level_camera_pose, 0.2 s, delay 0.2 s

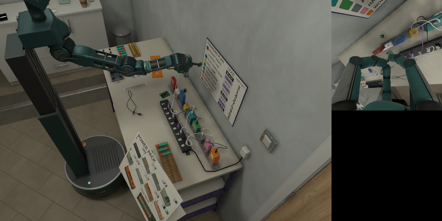R 128 1004 1141, 8 95 31, -65 28 -71, 5, tips 0 -8 137, 12 7 155, -9 5 137. Base. Camera 1298, 1 77 64, 100 -1 0
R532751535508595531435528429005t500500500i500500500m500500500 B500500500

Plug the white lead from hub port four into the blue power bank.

R532762535508595531435528429000t500503497i495498498m505497496
